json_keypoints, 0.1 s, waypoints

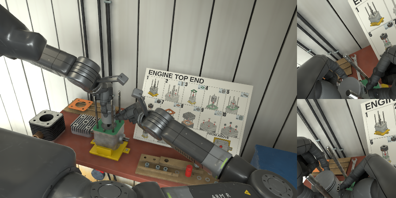R 485 -55 163, 2 85 -53, 100 -2 0, 0, tips 15 38 124, 18 49 125, 6 44 69, -10 41 61, -22 40 55. L 486 -12 187, 8 -5 -100, -97 -22 -7, 31, tips 15 -14 124, 15 -74 125, 6 -45 63, -10 -43 56, -22 -42 51. Base. Camera -107 -326 633, 82 23 -52, 30 -95 5
{"right": {"points": [482.4, -157.2, 226.2, 474.6, -54.8, 163.2, 494.6, -55.3, 163.1], "thumb": [14.7, 38.3, 124.3], "index": [17.6, 48.9, 124.9], "middle": [6.4, 43.7, 69.0], "ring": [-10.2, 41.1, 61.2], "little": [-21.6, 40.1, 55.2]}, "left": {"points": [475.9, -5.6, 306.9, 460.7, -17.3, 185.7, 510.4, -6.3, 189.1], "thumb": [15.2, -13.5, 124.5], "index": [14.9, -74.3, 125.4], "middle": [6.3, -44.6, 62.7], "ring": [-10.5, -42.6, 56.1], "little": [-21.9, -41.9, 51.1]}, "base": [0.0, 0.0, 0.000]}

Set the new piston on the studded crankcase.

{"right": {"points": [483.1, -191.4, 230.7, 474.4, -88.5, 168.6, 494.6, -88.9, 168.5], "thumb": [14.7, 42.4, 123.3], "index": [17.7, 49.9, 124.9], "middle": [6.4, 43.7, 69.7], "ring": [-10.2, 41.1, 62.2], "little": [-20.6, 40.1, 56.2]}, "left": {"points": [475.1, -4.6, 306.9, 467.1, -15.9, 186.3, 502.7, -7.6, 188.7], "thumb": [16.3, -28.0, 123.2], "index": [16.5, -61.0, 122.8], "middle": [6.3, -44.6, 62.6], "ring": [-10.7, -42.8, 55.7], "little": [-21.3, -41.5, 51.6]}, "base": [-0.2, -0.1, 0.000]}
